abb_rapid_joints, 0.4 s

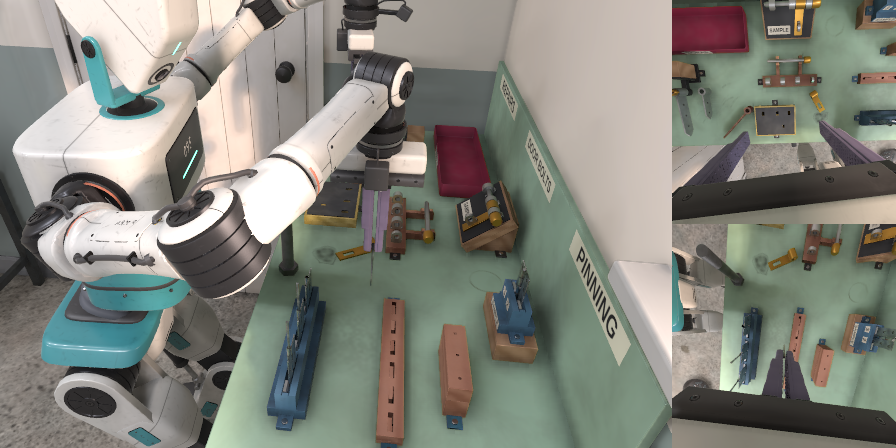R joints 116 34 -91 89 -68 102 -26, 465 -158 1074, 1 2 -100, 99 -12 1, 5. L joints 130 40 -100 86 119 -108 47, 449 231 1134, 0 0 -100, 0 -100 0, 128. Torso joints 313. Base. Camera 401 -770 1545, 1 81 -58, 100 0 2
T_ROB_R: MoveAbsJ [116.4,34.1,-91.4,89.3,-68.0,101.9,-25.8], vmax, fine, tool0;
T_ROB_R: g_MoveTo 5.3;
T_ROB_L: MoveAbsJ [129.5,40.5,-100.3,85.8,119.2,-107.6,47.2], vmax, fine, tool0;
T_ROB_L: g_MoveTo 128.0;
Set_torso [312.8];
Set_base [0.0,0.0,0.0];

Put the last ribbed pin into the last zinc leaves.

T_ROB_R: MoveAbsJ [121.3,37.2,-89.0,106.6,-59.4,98.9,-10.5], vmax, fine, tool0;
T_ROB_R: g_MoveTo 0.3;
T_ROB_L: MoveAbsJ [129.6,40.4,-100.3,85.6,119.2,-107.8,47.2], vmax, fine, tool0;
Set_torso [311.5];
Set_base [-0.3,0.0,0.0];
